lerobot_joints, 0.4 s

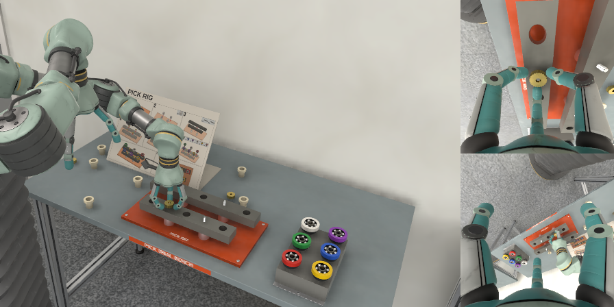R joints 103 11 -74 106 -119 129 143, 383 14 445, 0 0 -100, 0 100 0, 142, tips 0 -82 147, 71 41 147, -71 41 147. L joints 62 38 -77 79 -140 97 102, 547 269 94, 0 0 -100, -5 100 0, 35, tips 0 26 146, 22 -13 146, -22 -13 146. Torso joints 496. Base. Camera 705 -855 971, 2 86 -52, 100 2 6
{"right_j1.pos": 103.2, "right_j2.pos": 10.8, "right_j3.pos": -74.5, "right_j4.pos": 106.5, "right_j5.pos": -118.7, "right_j6.pos": 129.4, "right_j7.pos": 143.0, "right_grip.pos": 100, "right_thumb_x.pos": 0.0, "right_thumb_y.pos": -81.8, "right_thumb_z.pos": 146.7, "right_index_x.pos": 70.7, "right_index_y.pos": 40.8, "right_index_z.pos": 146.7, "right_middle_x.pos": -70.7, "right_middle_y.pos": 40.8, "right_middle_z.pos": 146.7, "left_j1.pos": 62.2, "left_j2.pos": 38.3, "left_j3.pos": -76.7, "left_j4.pos": 78.6, "left_j5.pos": -140.0, "left_j6.pos": 97.4, "left_j7.pos": 102.4, "left_grip.pos": 24, "left_thumb_x.pos": 0.0, "left_thumb_y.pos": 25.7, "left_thumb_z.pos": 146.0, "left_index_x.pos": 21.8, "left_index_y.pos": -12.6, "left_index_z.pos": 145.9, "left_middle_x.pos": -21.9, "left_middle_y.pos": -12.5, "left_middle_z.pos": 145.9, "t1.pos": 496.0, "forward.pos": 0.0, "left.pos": 0.0, "turn_left.pos": 0.0}

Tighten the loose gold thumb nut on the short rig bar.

{"right_j1.pos": 103.2, "right_j2.pos": 10.8, "right_j3.pos": -74.5, "right_j4.pos": 106.5, "right_j5.pos": -118.7, "right_j6.pos": 129.4, "right_j7.pos": 143.0, "right_grip.pos": 100, "right_thumb_x.pos": 0.0, "right_thumb_y.pos": -81.8, "right_thumb_z.pos": 146.7, "right_index_x.pos": 70.7, "right_index_y.pos": 40.8, "right_index_z.pos": 146.8, "right_middle_x.pos": -70.7, "right_middle_y.pos": 40.8, "right_middle_z.pos": 146.8, "left_j1.pos": 59.9, "left_j2.pos": 37.6, "left_j3.pos": -72.5, "left_j4.pos": 78.6, "left_j5.pos": -144.2, "left_j6.pos": 100.9, "left_j7.pos": 126.2, "left_grip.pos": 18, "left_thumb_x.pos": 0.0, "left_thumb_y.pos": 22.1, "left_thumb_z.pos": 146.2, "left_index_x.pos": 17.4, "left_index_y.pos": -10.1, "left_index_z.pos": 146.6, "left_middle_x.pos": -17.4, "left_middle_y.pos": -10.0, "left_middle_z.pos": 146.6, "t1.pos": 496.0, "forward.pos": -0.1, "left.pos": -0.2, "turn_left.pos": 0.0}
